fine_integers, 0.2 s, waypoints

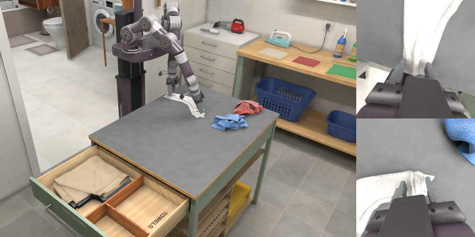R 539 -51 876, 21 27 -94, 78 -62 0, 52. L 245 16 871, 0 0 -100, 24 -97 0, 52. Base. Camera 1504 -1593 1911, -51 68 -52, 79 62 4
53921,-5104,87610,-26583,-12832,-4657,5185,24546,1575,87136,31179,3718,45,5205,0,0,0

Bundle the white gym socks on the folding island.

53694,-4880,90129,-26544,-13528,-3878,5585,24674,2028,89570,31201,3583,29,5605,-11,-10,0
